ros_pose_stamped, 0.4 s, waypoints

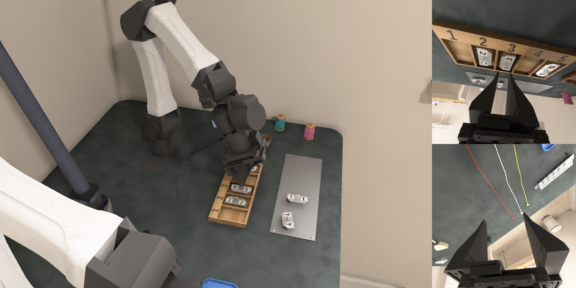R 346 -302 114, 33 6 -94, 48 85 22, 75. L 310 183 47, 47 0 -88, 0 100 0, 21. Camera 441 -548 691, -21 78 -59, 97 26 0
right_pose: {position: {x: 0.3458, y: -0.3017, z: 0.1143}, orientation: {x: 0.262, y: 0.950, z: 0.072, w: 0.154}}
right_gripper: {position: 0.0750}
left_pose: {position: {x: 0.3102, y: 0.1834, z: 0.0470}, orientation: {x: 0.000, y: 0.970, z: 0.000, w: 0.242}}
left_gripper: {position: 0.0207}

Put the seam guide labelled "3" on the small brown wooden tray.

left_pose: {position: {x: 0.3112, y: 0.1845, z: 0.0303}, orientation: {x: -0.002, y: 0.970, z: 0.001, w: 0.242}}
